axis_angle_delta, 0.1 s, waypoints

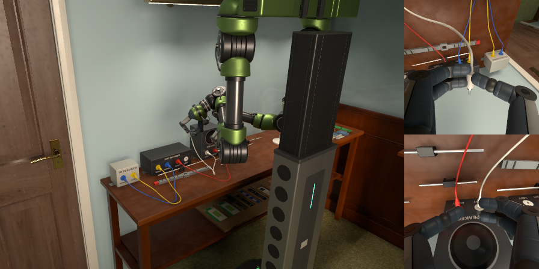R 490 -86 116, 20 11 -97, -8 99 10, 21, tips 0 -19 130, 12 18 131, -12 18 130. L 374 215 284, 30 28 -91, 13 93 34, 1, tips 0 8 126, 12 -9 130, -12 -12 131. Base. Camera -738 1010 820, 73 -58 -37, -61 -79 2

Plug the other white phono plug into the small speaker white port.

right position: -2.0 -3.4 2.2; rotation: -0.35 -0.36 -0.86 1.6; gripper: 2.1; thumb: 0.0 0.0 0.0; index: 0.0 0.0 0.0; middle: 0.0 0.1 0.0
left position: -0.2 -4.0 -3.9; rotation: -0.83 0.45 -0.34 10.6; gripper: 0.0; thumb: 0.0 -2.0 -1.7; index: 0.0 2.0 -1.4; middle: 0.0 2.2 -1.5
base: 0.0 0.0 0.0
